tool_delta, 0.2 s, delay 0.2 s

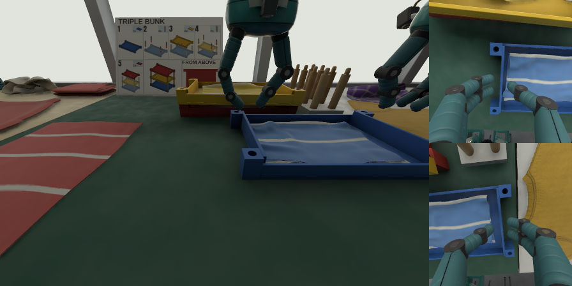R 318 65 246, 0 100 1, 100 0 -5, 22, tips 0 -19 145, 12 19 146, -12 19 146. L 60 65 247, 0 100 0, 100 0 0, 22, tips 0 20 145, 12 -19 146, -12 -19 146. Base. Head 0 32. Camera 145, 0 53 85, 100 0 0

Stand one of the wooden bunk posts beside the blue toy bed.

R520502460500499522501t500500500i500500500m500500500 L548457455500500500499t500500501i500500500m500500500 B500500500
